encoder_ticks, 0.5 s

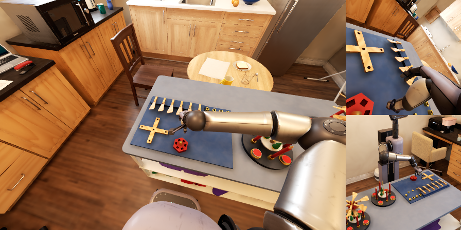R joints 101 32 69 121 -128 -62 80, 445 38 91, 0 -1 -100, 92 39 0, 60, tips 13 3 105, 20 75 106, 5 76 105, -9 34 55. Torso joints 743. Base. Camera 123 15 607, 58 13 -81, 23 -97 0
3202,2413,2836,3429,596,1347,2956,60,13,3,105,20,75,106,5,76,105,-9,34,55,743,0,0,2048

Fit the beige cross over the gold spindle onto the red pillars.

3145,2163,2860,3232,636,1458,2824,60,13,3,104,20,75,106,5,76,105,-9,34,55,743,0,0,2048
